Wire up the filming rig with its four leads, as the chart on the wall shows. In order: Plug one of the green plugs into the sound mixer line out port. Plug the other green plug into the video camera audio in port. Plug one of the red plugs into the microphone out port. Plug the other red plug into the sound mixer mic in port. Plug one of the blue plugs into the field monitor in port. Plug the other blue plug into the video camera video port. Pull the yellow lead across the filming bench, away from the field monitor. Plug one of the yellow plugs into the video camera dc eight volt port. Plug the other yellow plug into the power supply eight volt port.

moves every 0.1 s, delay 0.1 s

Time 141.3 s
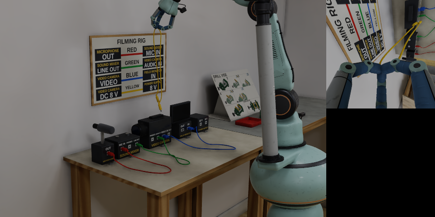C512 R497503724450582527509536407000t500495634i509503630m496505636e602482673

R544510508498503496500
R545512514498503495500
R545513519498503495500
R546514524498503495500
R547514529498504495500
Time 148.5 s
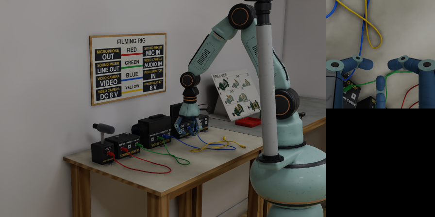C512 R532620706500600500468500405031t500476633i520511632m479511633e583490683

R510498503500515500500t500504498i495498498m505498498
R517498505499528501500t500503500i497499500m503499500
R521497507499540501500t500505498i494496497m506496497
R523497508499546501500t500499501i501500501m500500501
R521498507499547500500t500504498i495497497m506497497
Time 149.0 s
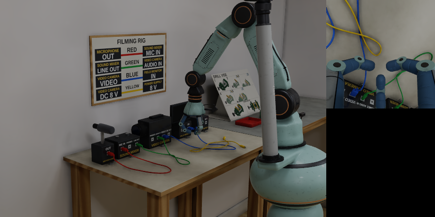C512 R539619708499600499434499425022t500480632i516510631m483510631e587488683

R520499506500547500500t500499501i502501502m498501502
R519499506500547501500
R518499506500547501500
R517499506500546501500
R517499505500547501500
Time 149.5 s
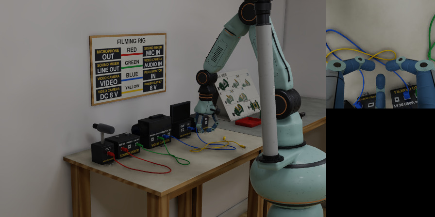C512 R550618712497600500400497505023t500480632i517509632m483510633e594486682

R517500505500547501500
R516500505501546500500
R516500504501547500500
R516500505501547501500
R516500505501546501500
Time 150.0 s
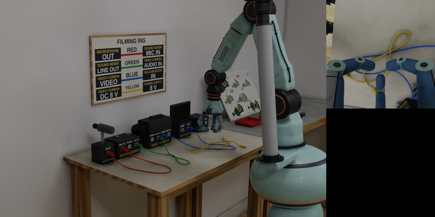C512 R559618715497600504442495581024t500480633i517510633m483510633e599484680

R515500505501546500500
R515500505501547500500
R515500504501546500500
R516500505501548499500
R516500505501547499500
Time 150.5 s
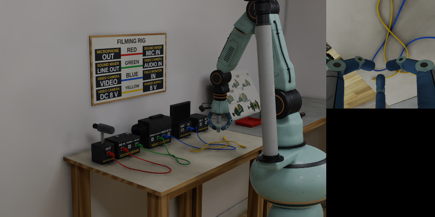C512 R567618717500600507517493598024t500480633i517510633m483510633e601483679

R515500505501546499500
R516500506501547499500
R516500506501546499500
R517500506500546499500
R517500506500546499500
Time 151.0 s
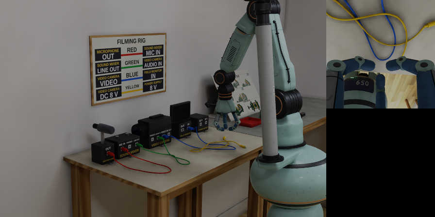C512 R577618721508600504591491540024t500480633i517510633m483510633e602483681

R518501506500546499500
R519502506500547499500
R520503507500546498500
R520505507500545498500
R519512506500546499500
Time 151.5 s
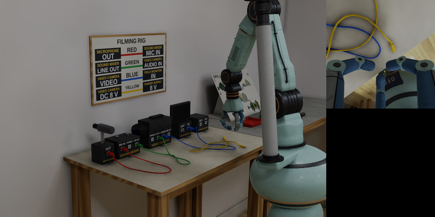C512 R586619724509599496592490462024t500480633i517510633m483510633e603484684

R517520505499542499500
R513527504499525499500
R510531504
R508525503501501500500
R506515501
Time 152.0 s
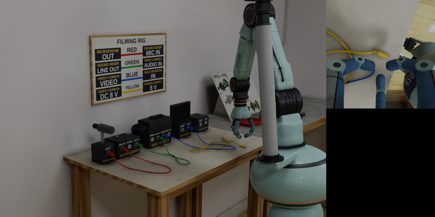C512 R595631727506599489549487413024t500480633i517510633m483510633e601489698

R503506500
R501502500
hold
hold
R497502503
